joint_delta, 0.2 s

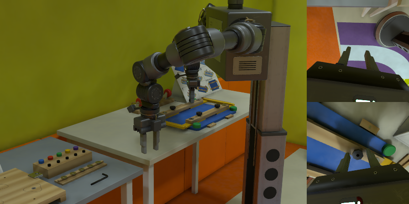R joints 67 106 -127 124 -34 -23 99, 113 -546 60, 0 0 -100, -8 -100 1, 49. L joints 97 50 -122 113 -64 -6 -88, 450 361 143, 0 0 -100, -85 -53 0, 43. Torso joints 851. Base. Camera 602 1794 727, -11 -96 -28, -99 12 0

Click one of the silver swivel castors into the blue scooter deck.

R494527549524452507518500 L500501500501500500500500 B500500500
